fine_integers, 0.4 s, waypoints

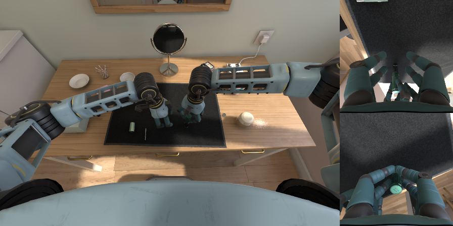R 411 -88 82, 1 2 -100, -54 -84 -2, 0, tips 19 -9 127, 19 4 125, -19 17 130, -19 -16 130. L 398 15 78, 1 -26 -97, 100 0 1, 40, tips 19 28 131, 19 -28 131, -19 -28 131, -19 28 131. Base. Head 0 60. Camera 120 0 617, 49 0 -87, 0 -100 0
41054,-8796,8213,-29917,8845,-40,0,1857,-856,12676,1857,355,12526,-1857,1694,12975,-1857,-1634,12998,39782,1462,7844,20759,20823,-2683,3987,1863,2807,13113,1857,-2801,13073,-1857,-2769,13078,-1857,2834,13098,0,0,0,-6,10511

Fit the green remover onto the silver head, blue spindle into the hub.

40654,-9196,8013,-28112,13517,-86,1469,1857,-1658,13056,1857,1492,12994,-1857,1493,12973,-1857,-1436,12997,39794,1395,7894,20761,20824,-2680,4063,1863,2802,13117,1857,-2888,13069,-1857,-2767,13071,-1857,2843,13092,-9,-29,-3,-25,10507
